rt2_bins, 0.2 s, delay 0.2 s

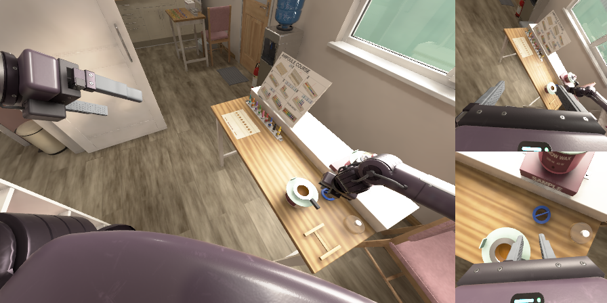R 506 -309 139, 31 -12 -94, -37 -93 0, 32. L 320 300 576, 66 -31 -69, 3 -90 43, 110. Base. Camera 125 20 768, 58 16 -80, 27 -96 0

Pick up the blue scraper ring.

0 134 125 127 128 128 100 180 128 128 128 128 128 128 0 128 128 128
